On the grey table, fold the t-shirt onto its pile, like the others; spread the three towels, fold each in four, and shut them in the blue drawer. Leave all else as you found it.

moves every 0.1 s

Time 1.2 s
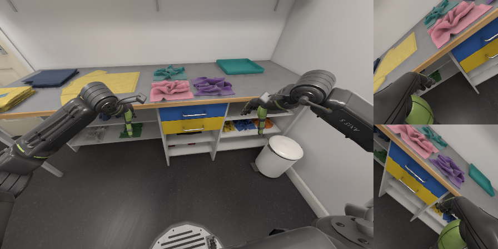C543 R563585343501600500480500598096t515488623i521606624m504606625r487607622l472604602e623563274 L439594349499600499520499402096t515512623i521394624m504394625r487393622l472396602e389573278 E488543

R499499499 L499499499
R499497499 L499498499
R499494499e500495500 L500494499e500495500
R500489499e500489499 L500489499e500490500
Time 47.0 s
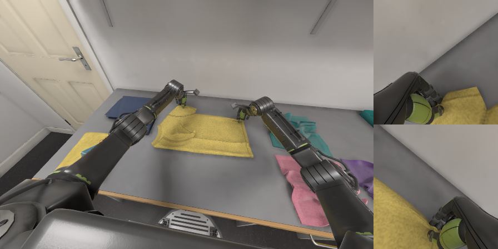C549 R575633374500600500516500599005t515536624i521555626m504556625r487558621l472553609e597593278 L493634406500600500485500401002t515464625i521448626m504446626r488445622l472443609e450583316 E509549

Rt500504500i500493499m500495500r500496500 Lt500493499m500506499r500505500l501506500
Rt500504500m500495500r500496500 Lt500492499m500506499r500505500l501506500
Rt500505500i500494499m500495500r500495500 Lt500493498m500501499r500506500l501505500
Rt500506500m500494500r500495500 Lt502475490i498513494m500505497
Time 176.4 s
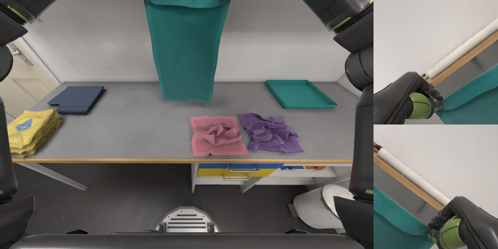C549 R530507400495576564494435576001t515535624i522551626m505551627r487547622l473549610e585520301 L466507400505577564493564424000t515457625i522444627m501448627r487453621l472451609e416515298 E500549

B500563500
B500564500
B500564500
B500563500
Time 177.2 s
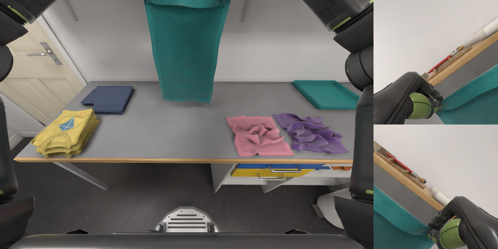C549 R530507400495576564494436576001t515535624i522551626m505551627r487547622l473549610e586520300 L466507400506577564493564424000t515457625i522444627m501448627r487453621l472451609e416515298 E500549

B500543499
B500536500
B500530500
R505500499 B500523500
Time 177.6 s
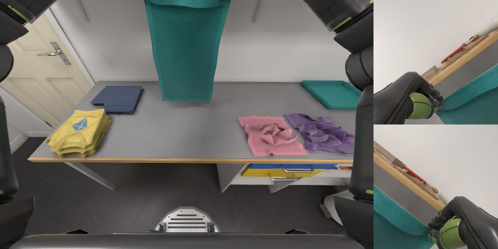C549 R530507400495576564494436576001t515535624i522551626m505551627r487547622l473549610e585520301 L467507400506577564493564424000t515457625i522444627m501448627r487453621l472451609e415515298 E500549

B500515500
B500507500
hold
hold
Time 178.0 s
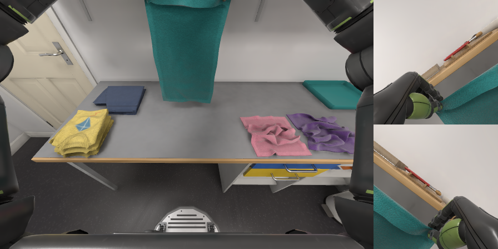C549 R530507400495576564494436576001t515535624i522551626m505551627r487547622l473549610e583520300 L467507400506577564493564424000t515457625i522444627m501448627r487453621l472451609e414515298 E500549

hold
hold
hold
R498499498 L498499498
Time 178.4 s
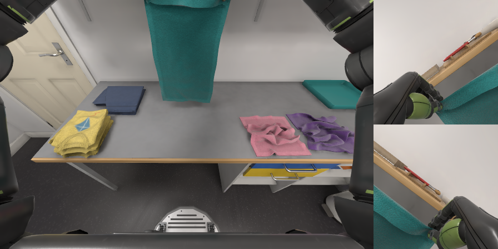C549 R530507400495576564494436576001t515535624i522551626m505551627r487547622l473549610e582520301 L466507400506577564493564424000t515457625i522444627m501448627r487453621l472451609e413515298 E500549

hold
R501499499
hold
hold
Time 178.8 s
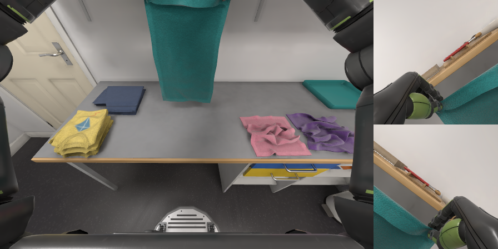C549 R530507400495576564494436576001t515535624i522551626m505551627r487547622l473549610e582520301 L466507400506577564493564424000t515457625i522444627m501448627r487453621l472451609e413515298 E500549

hold
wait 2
L500499499
hold
hold
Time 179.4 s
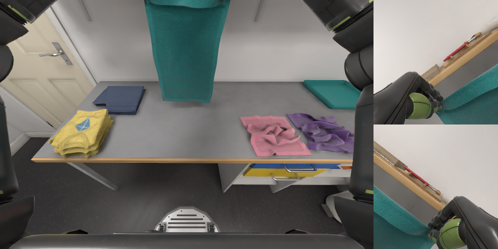C549 R530507400495577564494436576001t515535624i522551626m505551627r487547622l473549610e582520301 L466507400506577564493564423000t515457625i522444627m501448627r487453621l472451609e413515298 E500549

hold
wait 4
R501499486499500500500 L499499486499500500500
R501499474497499500500 L499499474497501500500
R501498467496499499500 L499498467496501501500
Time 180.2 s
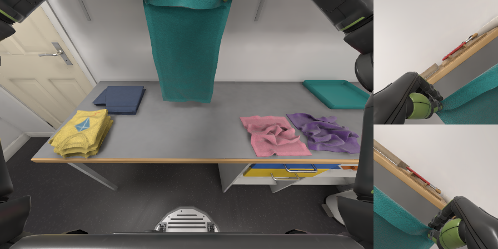C549 R530507393494578562493438578001t515535624i522551626m505551627r487547622l473549610e585520299 L466507393506579562492562422000t515457625i522444627m501448627r487453621l472451609e410515296 E500549

R501499466496499499500 L500499466496501501500
R501500466496499499500 L500500466496501500500
R500501466495499499500e512494489 L499501466495501500500e487494488
R500501465494499499500 L499501465495501501500e487493486
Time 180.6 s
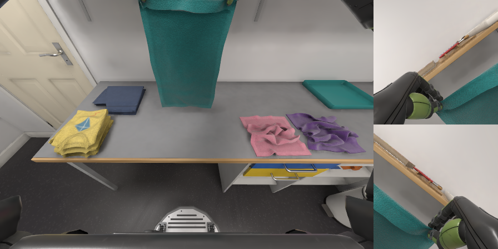C549 R530508378494582557492443582001t515535624i522551626m505551627r487547622l473549610e591518295 L466508379506582556491557418000t515457625i522444627m501448627r487453621l472451609e403513291 E500549

R501501463494499499500 L499501463495501501500
R501501462494499499500 L499502462494501501500
R501501462494499499500 L499502462494501501500
R501502461494498499500 L500502461494501501500
